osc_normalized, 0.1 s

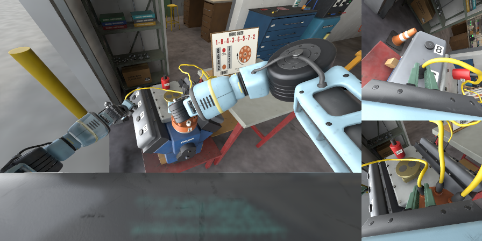R 567 -2 969, 78 -1 -63, 0 -100 1, 14. L 670 314 859, 83 -4 -56, 42 -62 67, 15. Base. Head 0 52. Camera 110 0 1417, 62 0 -79, 0 -100 0

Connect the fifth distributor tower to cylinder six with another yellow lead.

[0.006, 0.000, 0.026, 0.000, 0.000, 0.000, 1.00, -0.007, 0.019, 0.019, 0.000, 0.000, 0.000, 1.00, 0.000, 0.000, 0.000, 0.000, 0.000]
